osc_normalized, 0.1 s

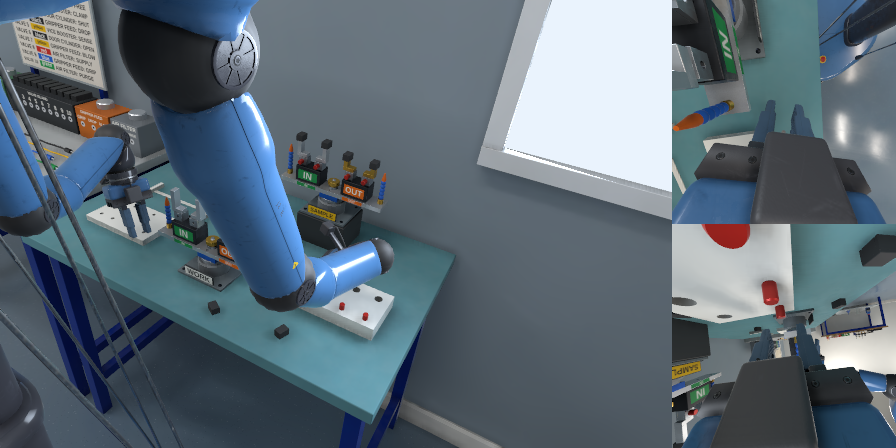R 500 -101 81, 0 80 -61, -100 0 0, 35. L 399 304 103, -10 -32 -94, -96 29 0, 25. Base. Camera -227 -509 779, 76 35 -55, 47 -88 10

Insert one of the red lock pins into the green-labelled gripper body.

[0.000, -0.004, -0.020, 0.000, 0.000, 0.000, 0.26, 0.000, 0.000, 0.000, 0.000, 0.000, 0.000, 0.46, 0.000, 0.000, 0.000]
